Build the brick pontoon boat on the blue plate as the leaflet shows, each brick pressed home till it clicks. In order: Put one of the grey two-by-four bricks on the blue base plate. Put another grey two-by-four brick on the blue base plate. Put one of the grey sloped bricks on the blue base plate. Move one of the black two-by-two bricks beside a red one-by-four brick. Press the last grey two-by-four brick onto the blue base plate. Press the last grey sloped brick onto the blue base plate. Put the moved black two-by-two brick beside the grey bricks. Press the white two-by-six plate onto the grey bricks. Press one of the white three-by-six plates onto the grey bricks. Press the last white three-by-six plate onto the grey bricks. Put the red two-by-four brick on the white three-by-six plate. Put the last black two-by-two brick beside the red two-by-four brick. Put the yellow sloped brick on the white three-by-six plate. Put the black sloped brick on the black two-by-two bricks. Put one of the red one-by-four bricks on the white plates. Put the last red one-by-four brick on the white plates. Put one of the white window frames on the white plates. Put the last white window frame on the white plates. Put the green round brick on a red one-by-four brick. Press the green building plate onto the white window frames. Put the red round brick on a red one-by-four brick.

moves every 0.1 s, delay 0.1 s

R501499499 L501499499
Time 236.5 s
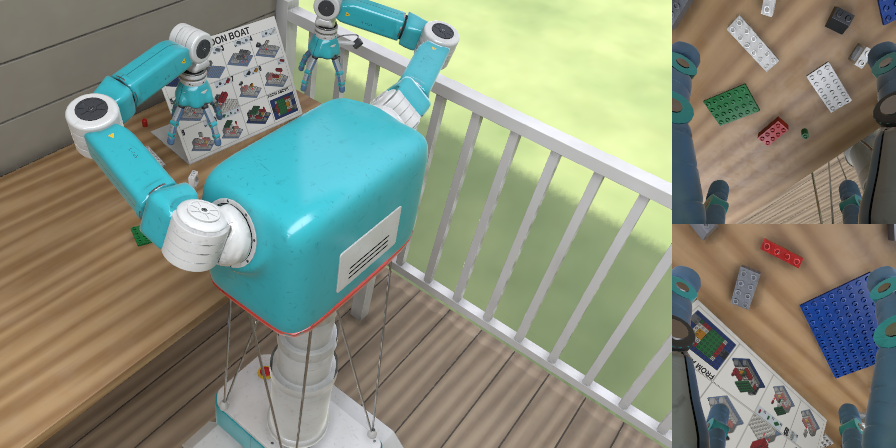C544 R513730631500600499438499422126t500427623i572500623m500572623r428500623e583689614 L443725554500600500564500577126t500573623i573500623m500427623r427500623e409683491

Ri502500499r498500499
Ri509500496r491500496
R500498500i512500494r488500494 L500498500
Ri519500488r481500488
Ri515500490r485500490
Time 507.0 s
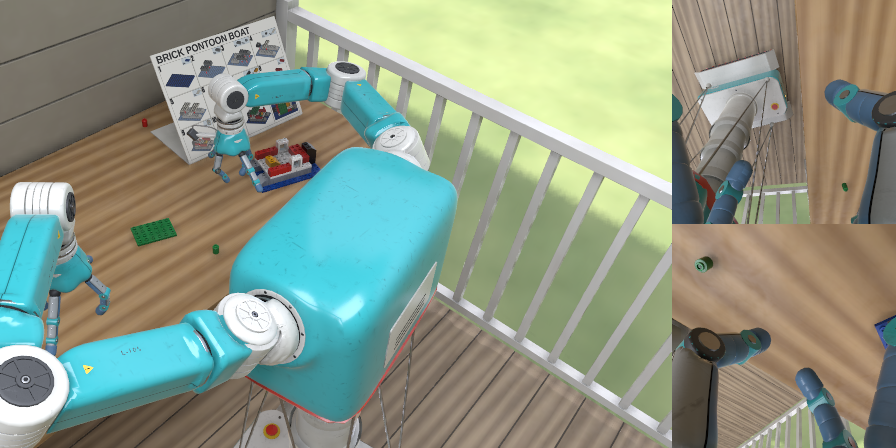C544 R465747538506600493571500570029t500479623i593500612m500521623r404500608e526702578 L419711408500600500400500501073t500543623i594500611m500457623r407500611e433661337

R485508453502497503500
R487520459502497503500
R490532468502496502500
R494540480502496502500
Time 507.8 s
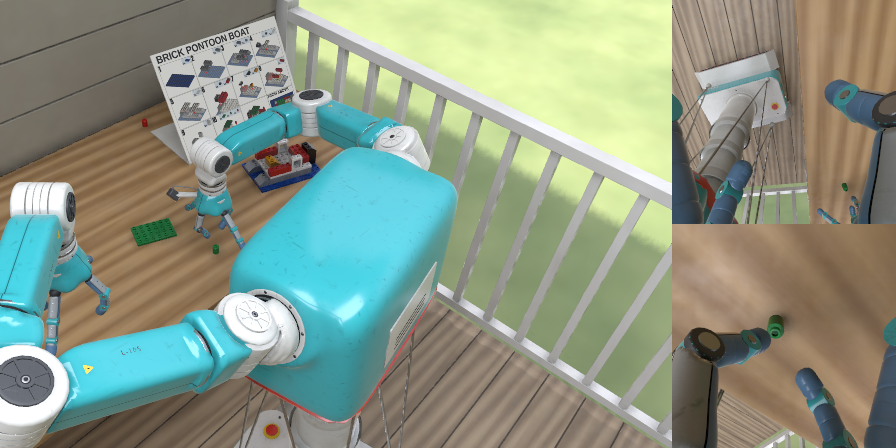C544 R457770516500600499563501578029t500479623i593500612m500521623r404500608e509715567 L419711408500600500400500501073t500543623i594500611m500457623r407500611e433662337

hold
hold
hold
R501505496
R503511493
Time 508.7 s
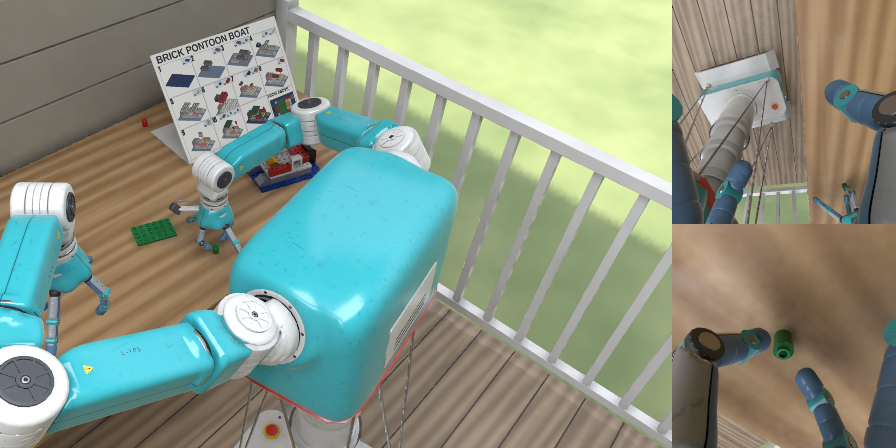C544 R458778514500600500563500578028t500479623i593500612m500521623r404500608e510720565 L419711408500600500400500501073t500543623i594500611m500457623r407500611e433662337

Rt500505500m500494500
R501500500t500505500m500495500
R501499500t500505500m500494500
Rt500505500m500494500
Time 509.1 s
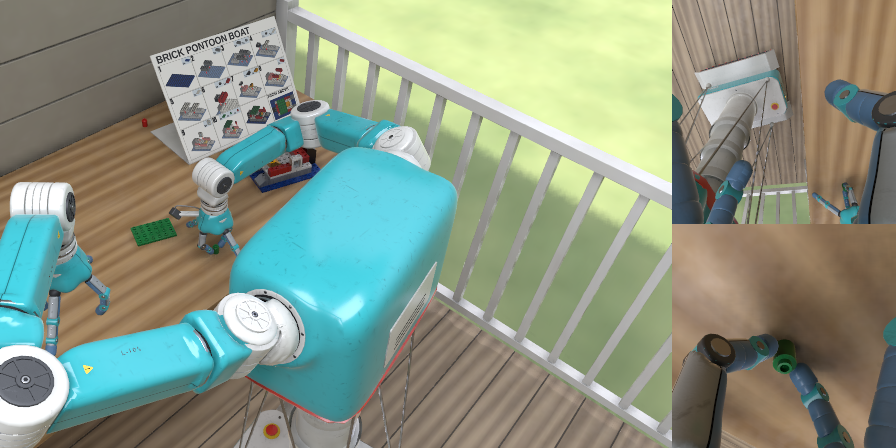C544 R458781514500600500563500578015t500486623i593500612m500514624r404500608e510721565 L419711408500600500400500501073t500543623i594500611m500457623r407500611e433661337

Rt500501499m500496498
Rt500504497i502500498m500491495r502500502
Rt500508495i499500501m500487492r505500504
Rt500510495i496500503
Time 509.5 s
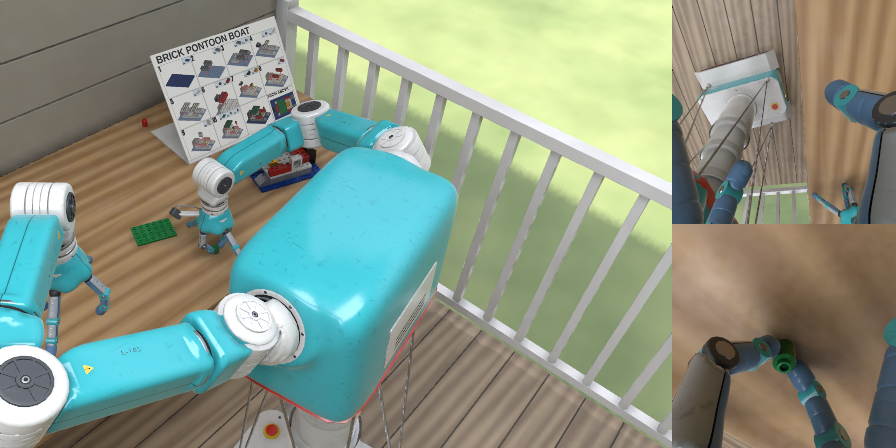C544 R458781514500600500563500578012t500487623i592500612m500512623r404500609e510722565 L419711408500600500400500501073t500543623i594500611m500457623r407500611e433662337

R500497500t500512493i496500503m500484490r505500504
R500487499t500520487m500474481r505500504
R501475500t500526481i496500503m500466470r505500504
R502463506500499500500i495500503m500466470r506500504
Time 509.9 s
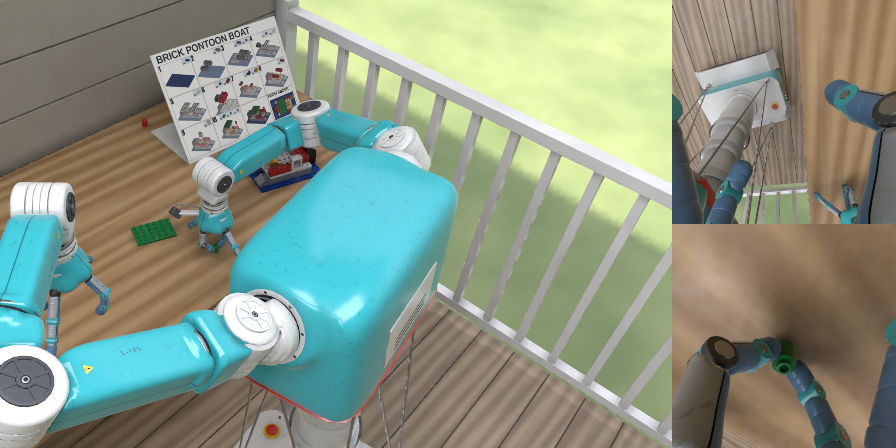C544 R458779514500600500563500578010t500488622i589500615m500511623r410500613e509721565 L419711408500600500400500501073t500543623i594500611m500457623r407500611e433662337

R503456515500498500500m500465470r506500504
R506462529500497500500r505500503
R509474542500497500500i496500502r505500503
R511486550500497500500t500520487i494500503m500471478r505500503
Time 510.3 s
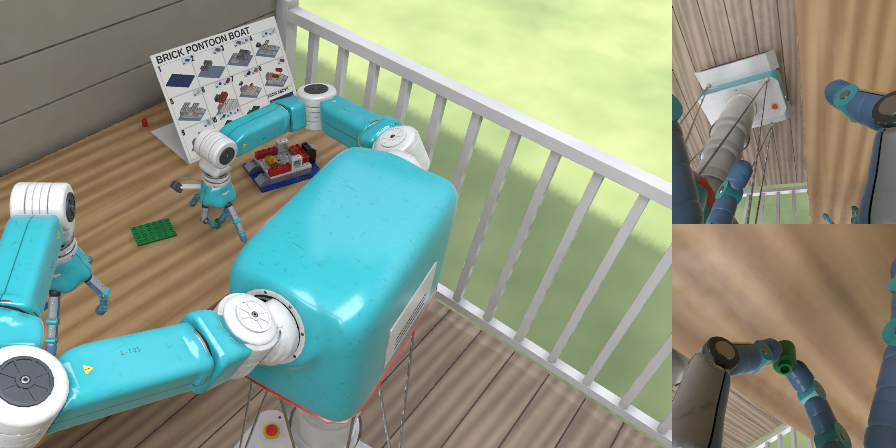C544 R459763520499600500560500580009t500489622i584500618m500511622r416500618e513711570 L419711408500600500400500501073t500543623i594500611m500457623r407500611e433661337

R511494553500497500500t500514491i494500503m500478486r505500503
R511499553500497500500t500511494i494500503m500483490
R511499553500497500500r501500500
R511499554500497501500
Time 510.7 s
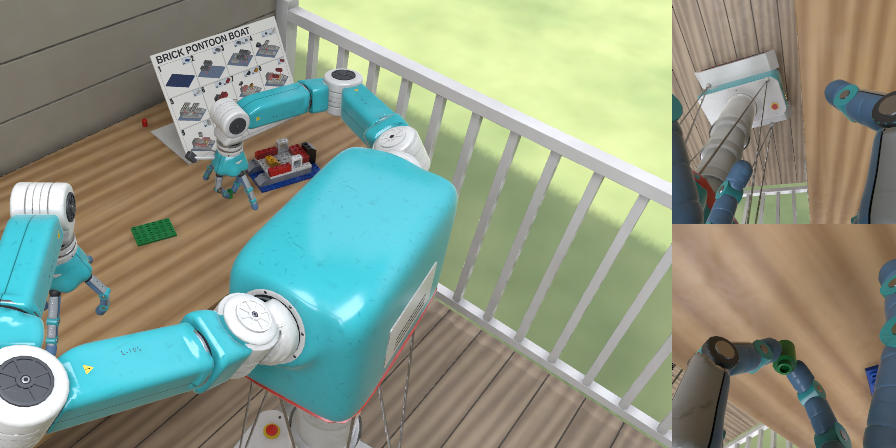C544 R464760543499600500557501582010t500488622i578500621m500511623r421500621e528706579 L419711408500600500400500501073t500543623i594500611m500457623r407500611e433662337

R511498554500497501500
R512499554500497500500t500513493r502500501
R512499553501497500500
R511499553501497500500
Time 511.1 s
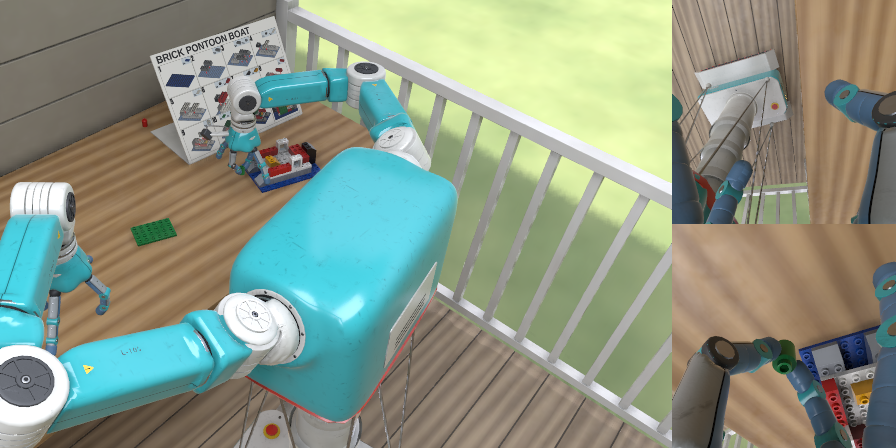C544 R468760567498600499553502585010t500488623i575500622m500511623r422500621e540703582 L419711408500600500400500501073t500543623i594500611m500457623r407500611e433662337

R511499553500497500500
R511502551500497500500
R510505545500497501500
R507510531
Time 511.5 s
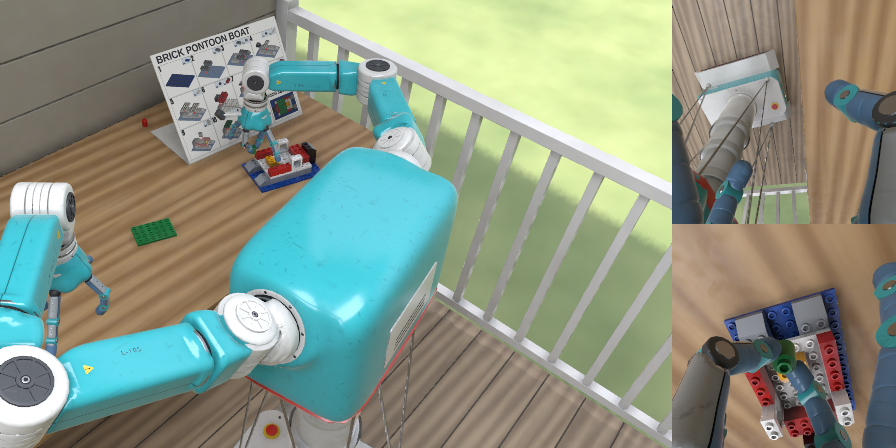C544 R473760589498600499549502587010t500488623i575500622m500511623r424500622e546701583 L419711408500600500400500501073t500543623i594500611m500457623r407500611e433662337

R504513516501498500500
R502509506
hold
hold
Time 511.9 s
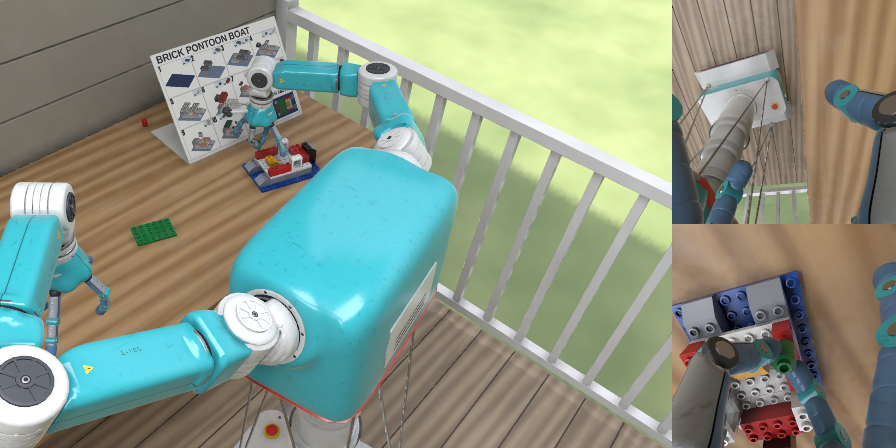C544 R474765599498600499547502588010t500488623i575500622m500511623r424500622e546703583 L419711408500600500400500501073t500543623i594500611m500457623r407500611e433662337

hold
hold
R500501499499500500500
R500504498498500500500
R500505498
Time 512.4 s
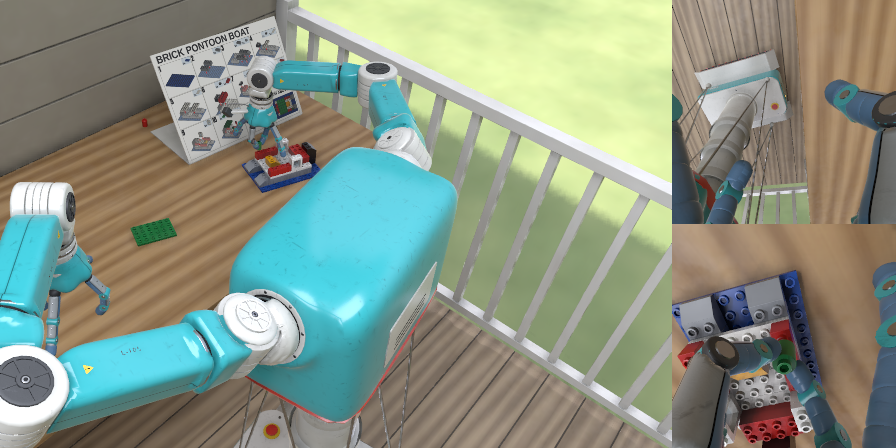C544 R474766599498600499547502588010t500488623i575500622m500511623r424500622e546703583 L419711408500600500400500501073t500543623i594500611m500457623r407500611e433661337

R500504499
R501502500
hold
Rt500516491m500479487
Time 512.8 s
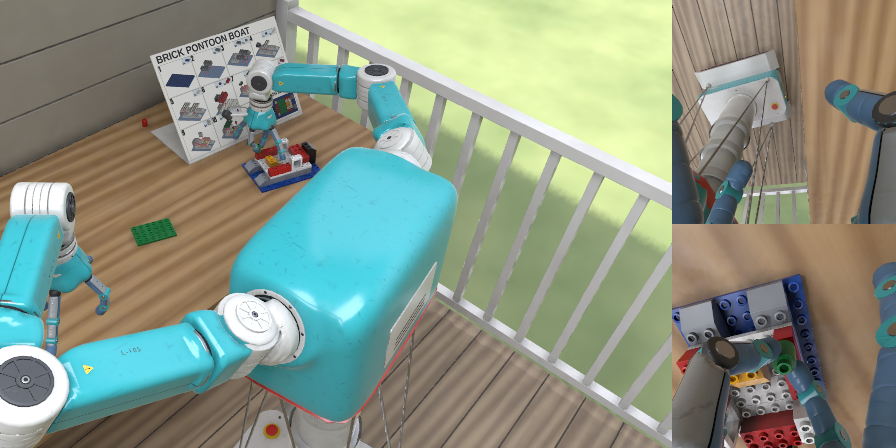C544 R474767598498600498547503588010t500488623i575500622m500511623r424500622e546704583 L419711408500600500400500501073t500543623i594500611m500457623r407500611e433661337

Rt500518488m500476483
Rt500522485m500471478
R501498500t500524482m500468474
R501497500t500525481m500466471
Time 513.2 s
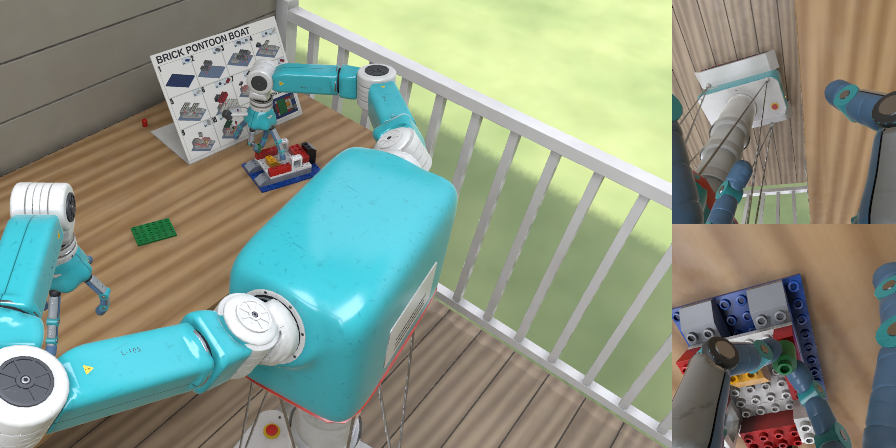C544 R474767598498600498547503588009t500489622i575500622m500511622r424500622e546704583 L419711408500600500400500501073t500543623i594500611m500457623r407500611e433661337

R500496500t500523483m500468474
R501497500t500517489i498500501m500475483r501500500
R501500500t500511494m500483490
R501502500i499500500r501500500
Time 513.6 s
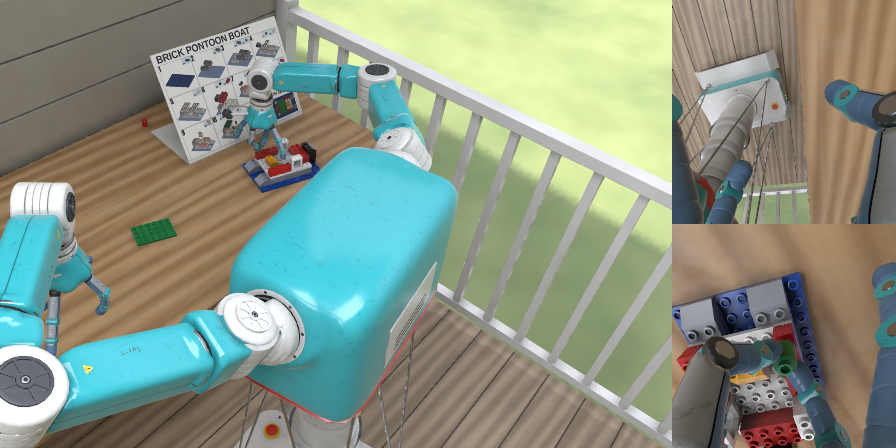C544 R475767598498600498547503588010t500489622i574500623m500512623r425500622e546704583 L419711408500600500400500501073t500543623i594500611m500457623r407500611e433661337

hold
R500500500t500512493i501500499
hold
hold
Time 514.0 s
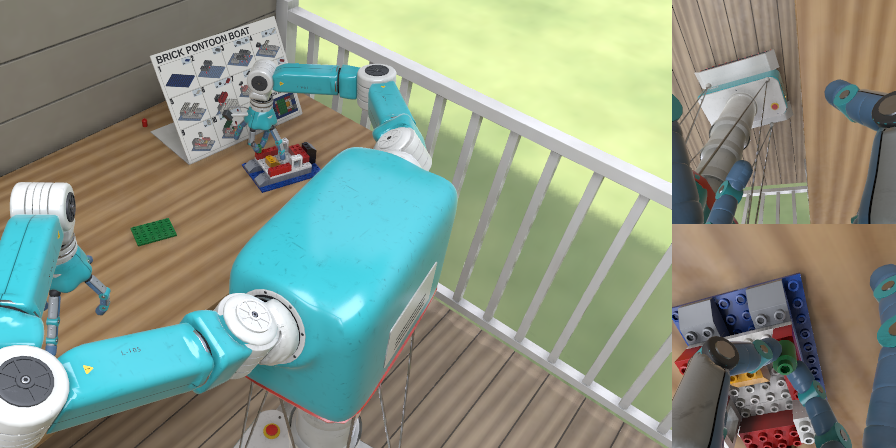C544 R475768598498600498547503588010t500488622i574500622m500512623r425500622e546704583 L419711408500600500400500501073t500543623i594500611m500457623r407500611e433661337

R501502499
R501505499t500514492i501500500m500481488r499500500
R501507500t500516490m500477485
R501507500t500519488m500473481
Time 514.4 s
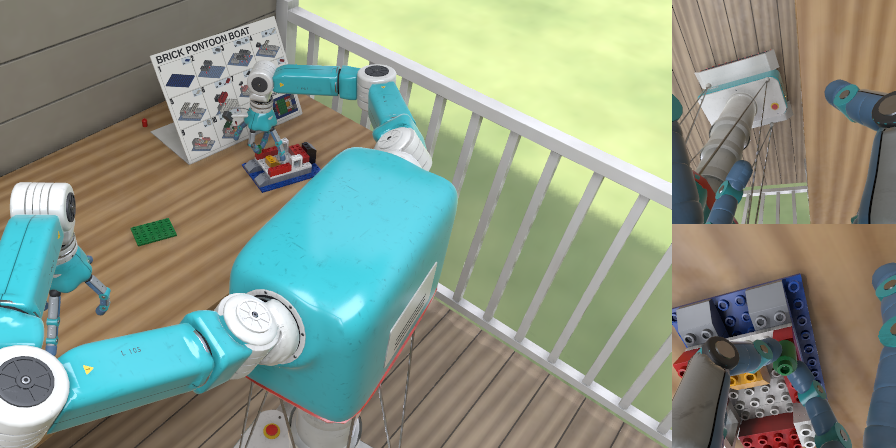C544 R475769598497600498547503588010t500488622i575500622m500511622r425500622e546705583 L419711408500600500400500501073t500543623i594500611m500457623r407500611e433661337

R501506500t500521486m500471479
Rt500523483m500468475
Rt500525481m500466471
hold
R501505500t500519487m500472480
R501502500t500507496m500489495
R501498500t500499500m500501500
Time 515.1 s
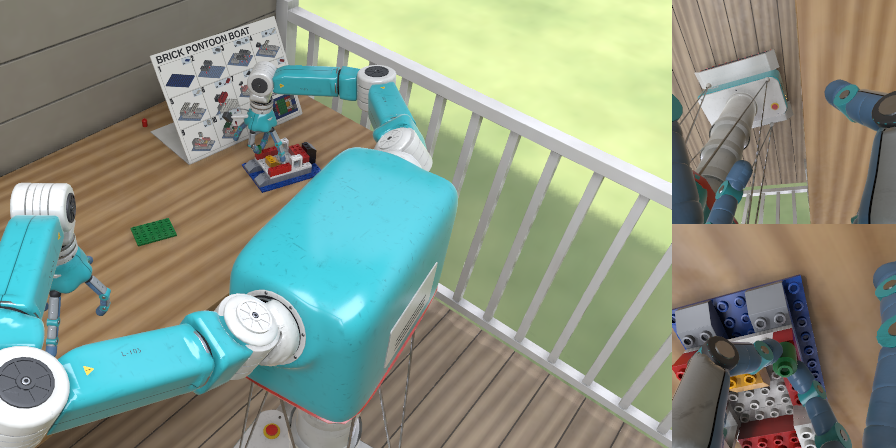C544 R475769598497600498547503588009t500489622i576500622m500511622r424500622e546705583 L419711408500600500400500501073t500543623i594500611m500457623r407500611e433662337

Rt500498500m500502500
Rt500497500m500503500
Rm500503500
Rt500498500
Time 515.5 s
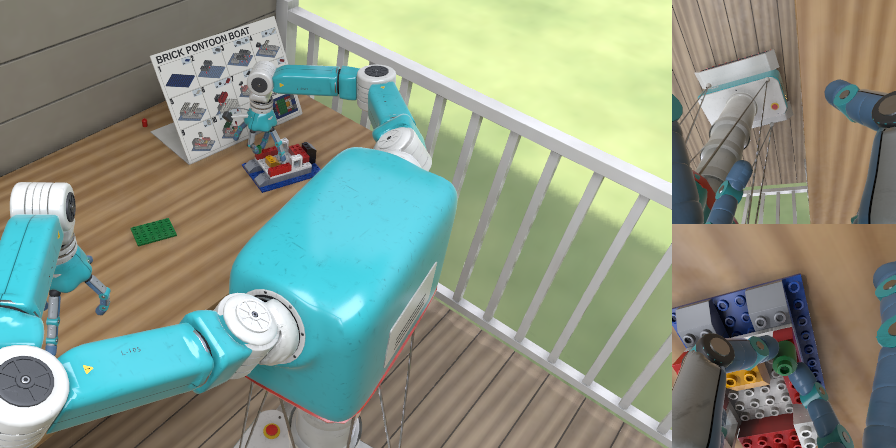C544 R475769598498600498547503588015t500485622i576500622m500514622r424500622e546705583 L419711408500600500400500501073t500543623i594500611m500457623r407500611e433662337

R500498500i506500497m500503500r494500497
Rt500498500i512500494r488500493
Rt500498501i513500492m500502501r486500491
Ri511500493m500502501r487500491
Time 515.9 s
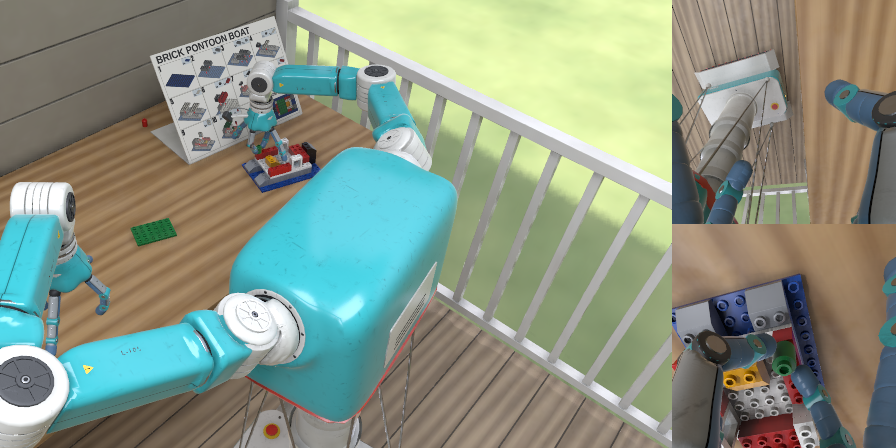C544 R475769598498600498547503588020t500483622i584500618m500517622r417500618e546705583 L419711408500600500400500501073t500543623i594500611m500457623r407500611e433661337

R501495499r490500493
R501488499i505500496r493500495
R501482500r496500497
R500481500i503500497
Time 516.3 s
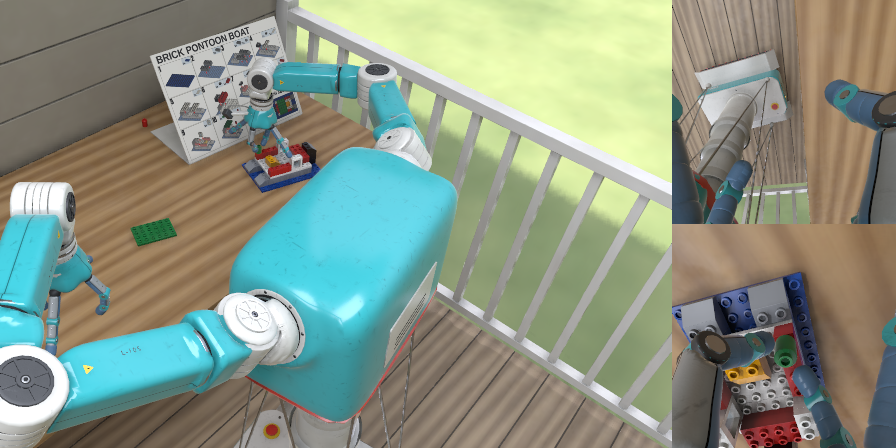C544 R475765598498600498547503588023t500482623i591500613m500518623r405500609e546703583 L419711408500600500400500501073t500543623i594500611m500457623r407500611e433661337

R500485500i503500497
hold
Ri503500498
hold
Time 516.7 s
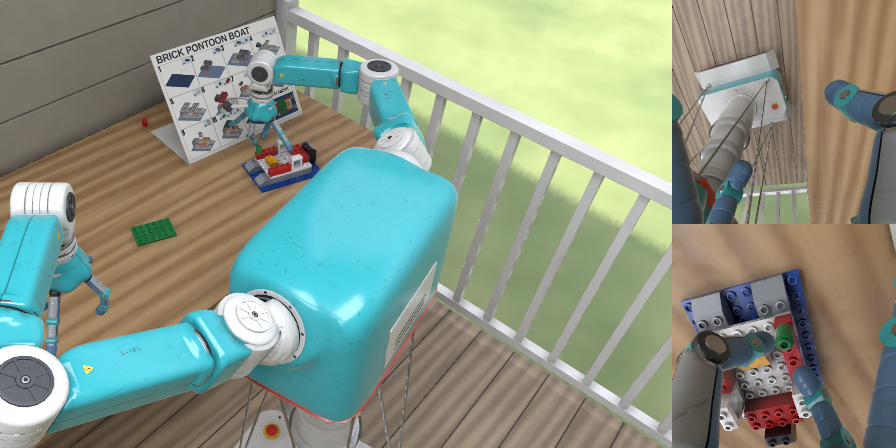C544 R475761598498600498547503588023t500482623i591500613m500518623r404500609e546701584 L419711408500600500400500501073t500543623i594500611m500457623r407500611e433661337

Ri503500497
R501498499t500497501i502500498m500503501
Rt500484504i502500498m500516504
Rt500468505i503500498m500535504
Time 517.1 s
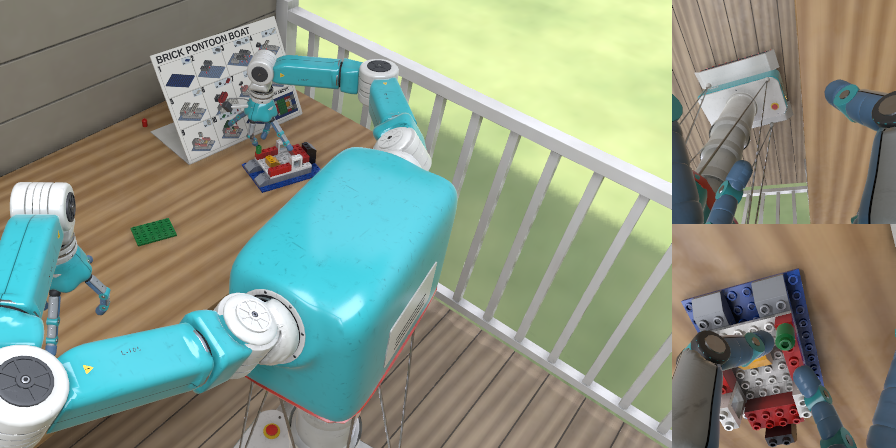C544 R475761598498600498547503588026t500480624i593500611m500520624r404500609e546701584 L419711408500600500400500501073t500543623i594500611m500457623r407500611e433661337

Rt500454500m500547500
Rt500462497m500540496
Rt500477495i501500499
Rt500490496
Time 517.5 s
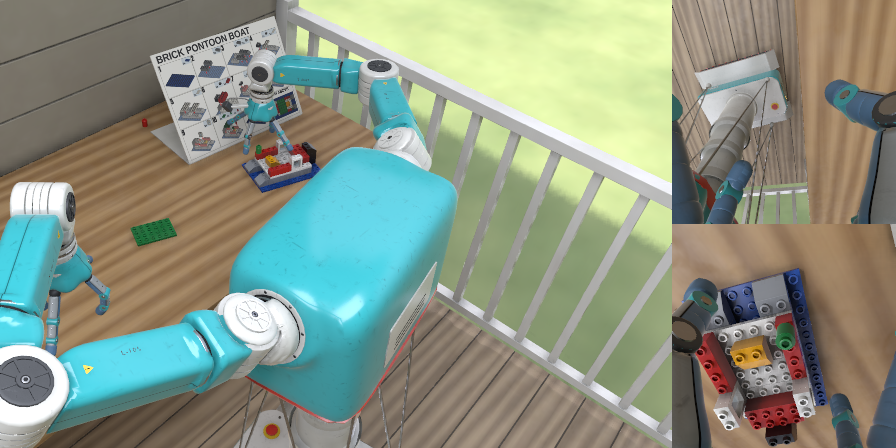C544 R475761598498600498547503588119t500433626i596500609m500566626r404500609e547701584 L419711408500600500400500501073t500543623i594500611m500457623r407500611e433661337

Rt500496498
Rm500502499
hold
R500493499t500511501m500492500
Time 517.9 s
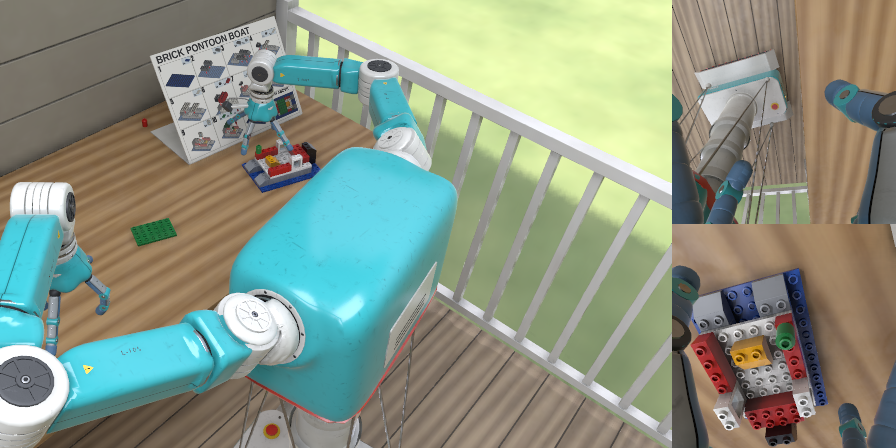C544 R475761598498600498547503588126t500427623i597500608m500572623r404500609e547701584 L419711408500600500400500501073t500543623i594500611m500457623r407500611e433661337

R499483498t500513500m500488500
R492477490t500512500m500489500
R482479477500499500500t500508499m500490499
R473485467500497500500t500506500m500489500
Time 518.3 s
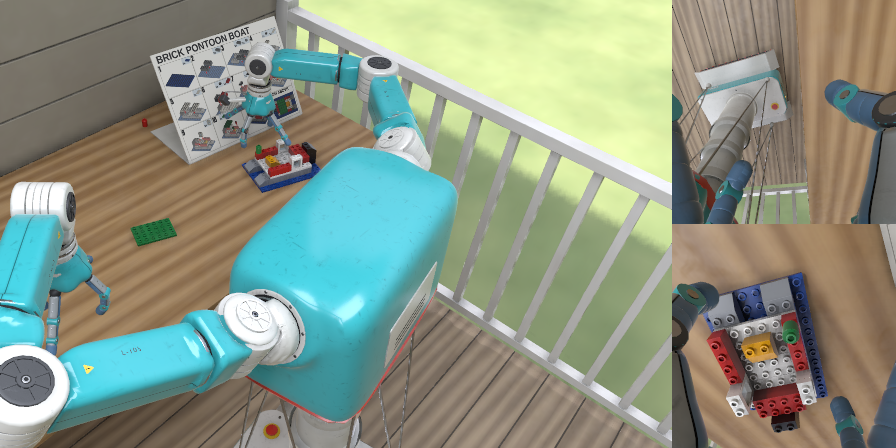C544 R472755595498600498547503588106t500440623i597500608m500560624r404500609e546699584 L419711408500600500400500501073t500543623i594500611m500457623r407500611e433661337

R469491462500497500500t500505500m500489500
R467496459500497500500t500505500m500488500
R467498458501497500500t500506500m500489498
R468499459501497500500t500507500m500488495
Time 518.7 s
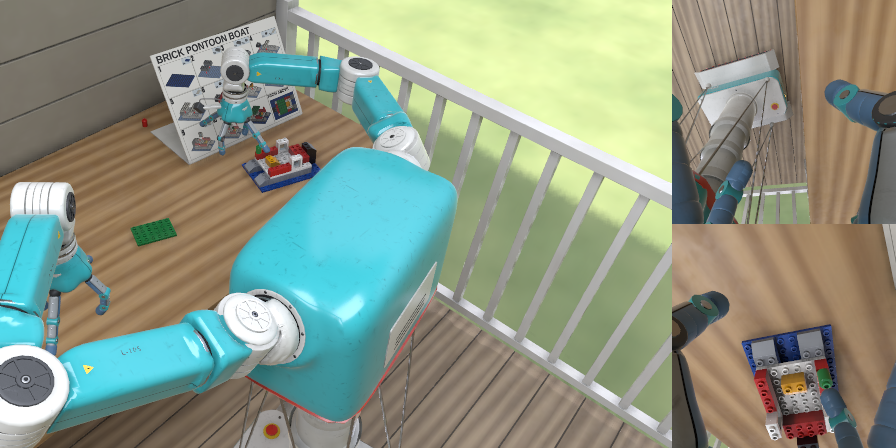C544 R458752579498600498542503591086t500447623i597500608m500547623r404500609e534700581 L419711408500600500400500501073t500543623i594500611m500457623r407500611e433661337

R468499459t500508500m500488491
R468499459500498500500t500508499m500487490
R467498459500497500500t500508497m500489493
R467498459500497500500t500509493m500490496
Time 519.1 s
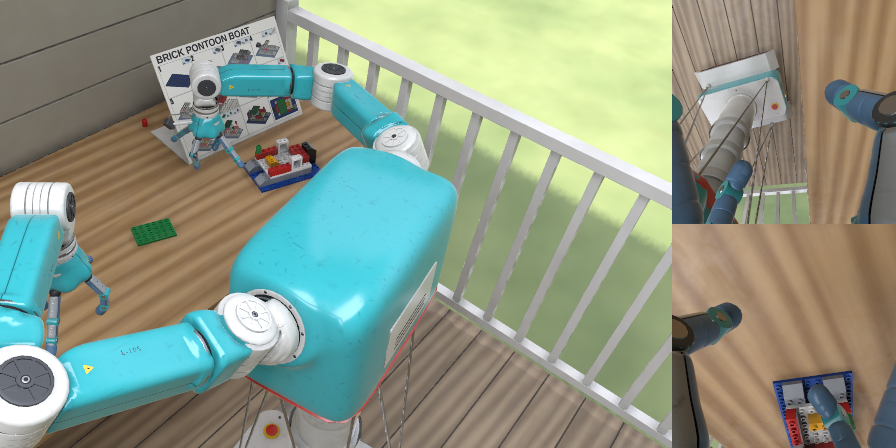C544 R444752561499600498539502592061t500457623i597500608m500531614r404500609e518702575 L419711408500600500400500501073t500543623i594500611m500457623r407500611e433661337

R468499459500497500500t500511490m500498498
R468499459501497500500t500511491m500496499
R468499459501497500500t500509495
R469505460500497500500t500507498
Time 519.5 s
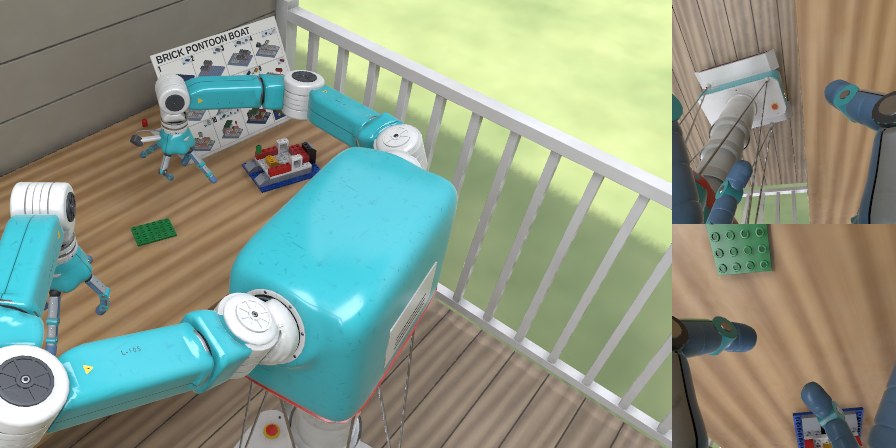C544 R430752543499600499535501594042t500470612i597500608m500525611r404500609e502702564 L419711408500600500400500501073t500543623i594500611m500457623r407500611e433661337

R471514463500497500500t500501501i499500501m500497499
R476525470500497501500t500502499i496500503m500488494r502500501
R485535481501497501500t500500499i499500500m500500501r500500499
R494537491501497500500t500503499i501500499m500503502r499500499
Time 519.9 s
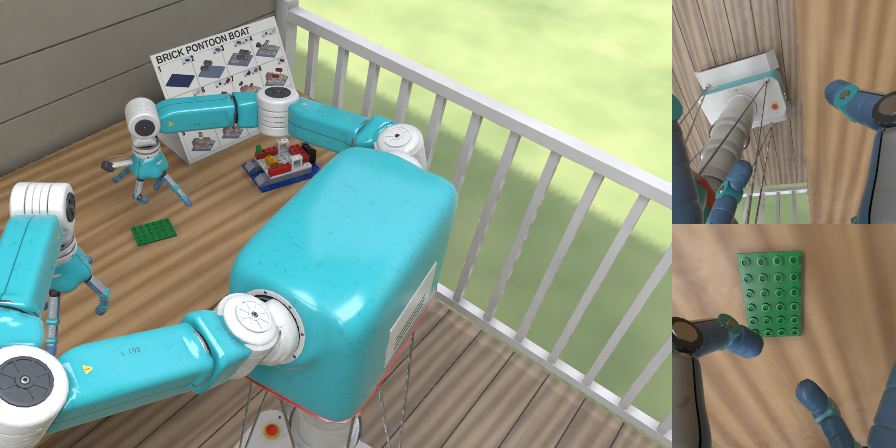C544 R418760529500600499531501595031t500474612i594500610m500518608r406500610e489704549 L419711408500600500400500501073t500543623i594500611m500457623r407500611e433661337

R499530497m500506503
R500518499500498501500i501500500
R501507500i501500500
R501501500500500500500
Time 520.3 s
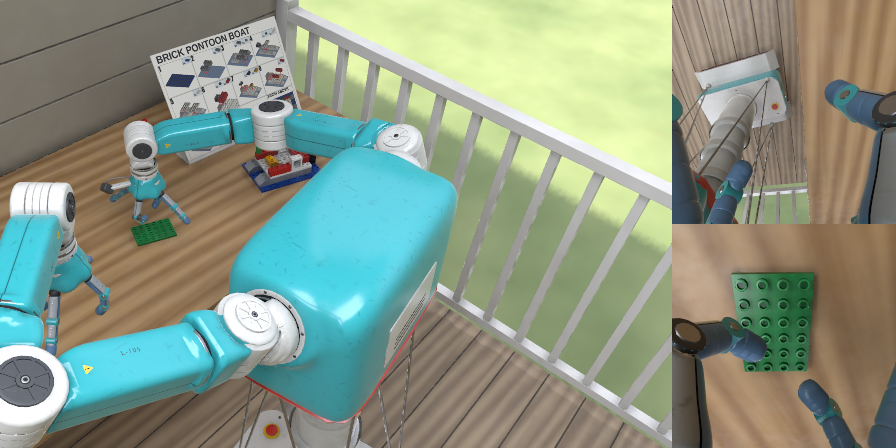C544 R417772527500600500528500596033t500476611i597500608m500523611r404500608e488710544 L419711408500600500400500501073t500543623i594500611m500457623r407500611e433662337

hold
hold
R502506497
R504515494
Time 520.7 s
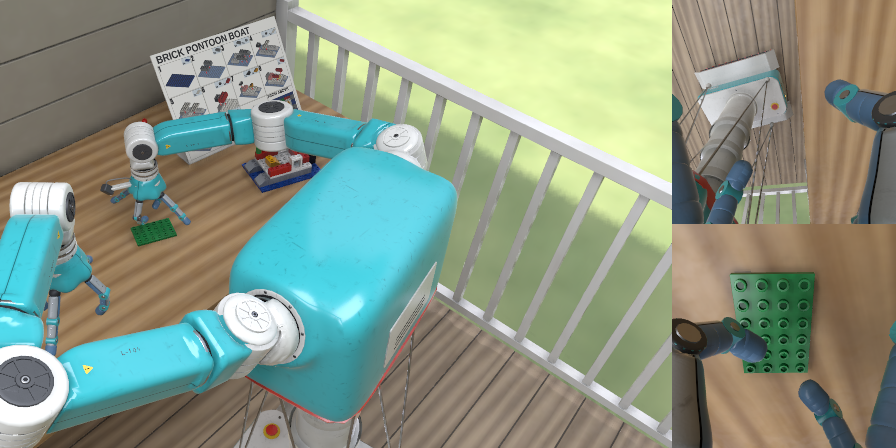C544 R417772527500600500528500596033t500477611i595500609m500523611r404500608e488711544 L419711408500600500400500501073t500543623i594500611m500457623r407500611e433661337

R504520494
R502520497
R501517499
R501512499
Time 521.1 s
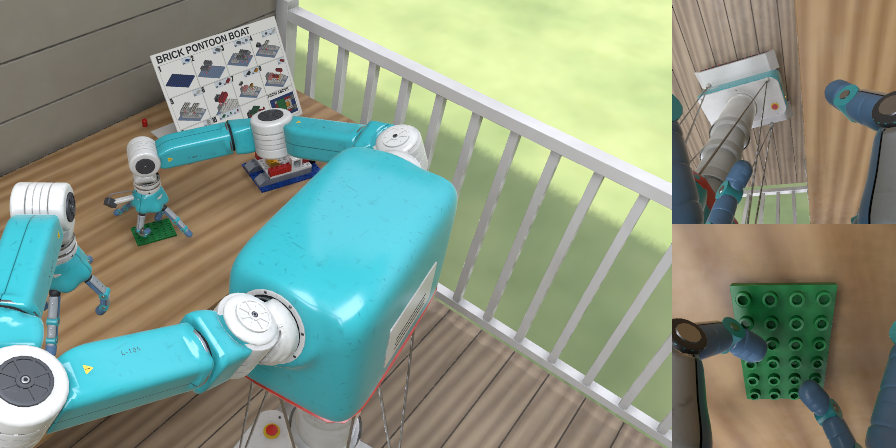C544 R418782526500600500528500596033t500477611i595500609m500523611r404500608e488716542 L419711408500600500400500501073t500543623i594500611m500457623r407500611e433662337

R501506500
R501501500
hold
Rt500503501i501500499m500496500
Rt500504501m500495500
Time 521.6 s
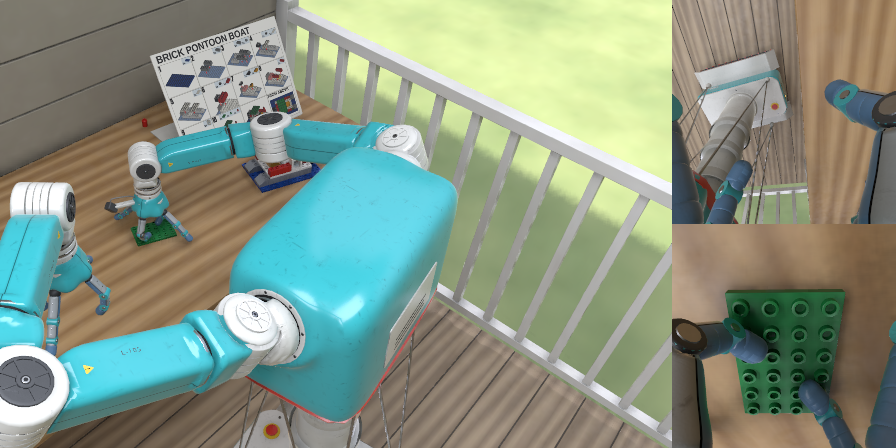C544 R418784525500600499528501596033t500477611i595500609m500523611r404500608e488717541 L419711408500600500400500501073t500543623i594500611m500457623r407500611e433661337

Rt500504501m500495500
Rt500504500m500499500
Rt500500499m500497498
Rt500502498i499500500m500494497r503500503
Ri497500502m500493496r505500504
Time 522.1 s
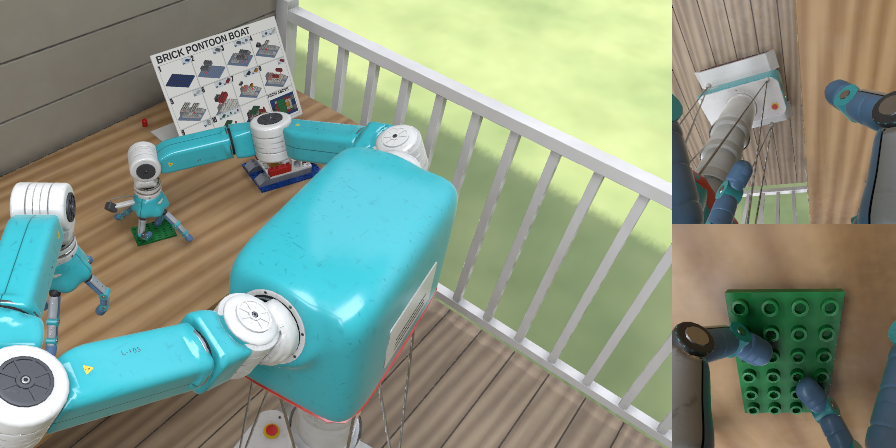C544 R418784526500600500528501596027t500480611i595500610m500521611r404500608e488717541 L419711408500600500400500501073t500543623i594500611m500457623r407500611e433662337

Rt500503498i496500503r505500504
Ri497500502m500494497r505500504
Rr505500504
Rt500504498i501500500m500493497r505500504
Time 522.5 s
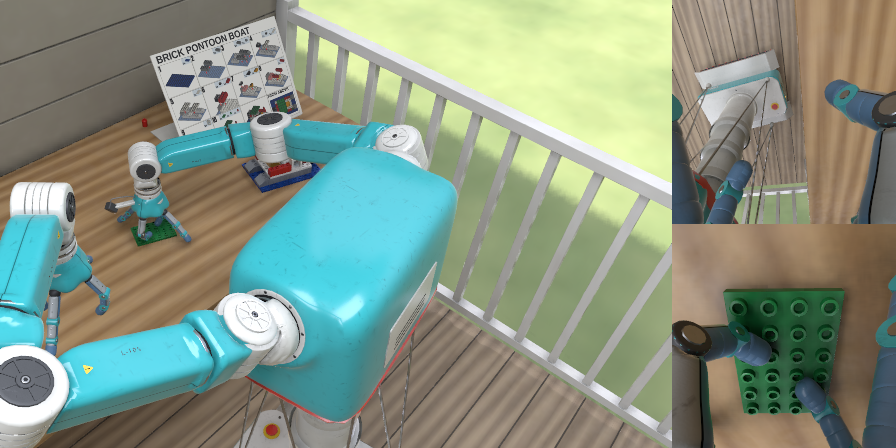C544 R418784526500600500528500596027t500480611i588500616m500520611r409500613e488717541 L419711408500600500400500501073t500543623i594500611m500457623r407500611e433662337

R501497499i501500500r506500504
R501487499i499500500r505500503
R500475500500501500500
R502461502500507500500r504500503
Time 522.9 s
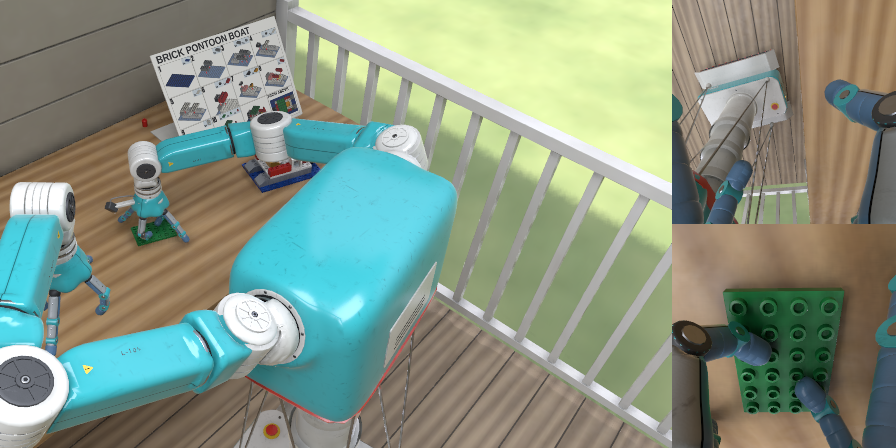C544 R418782525500600500528500596027t500480611i586500617m500520611r415500617e488716542 L419711408500600500400500501073t500543623i594500611m500457623r407500611e433662337

R506453505500514500500r505500503
R515454514500518501500i503500498r503500502
R524462523500519500500r500500499
R533475531500519500500r500500499
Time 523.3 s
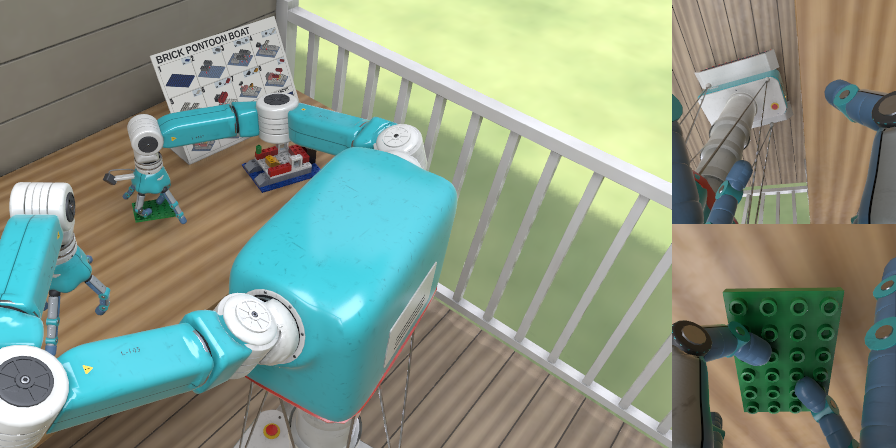C544 R421765528499600500544500590027t500480611i581500620m500520611r420500620e491707550 L419711408500600500400500501073t500543623i594500611m500457623r407500611e433661337

R538488535500519500500
R541496537499519500500r504500502
R540497538499519500500
R540498538500519499500
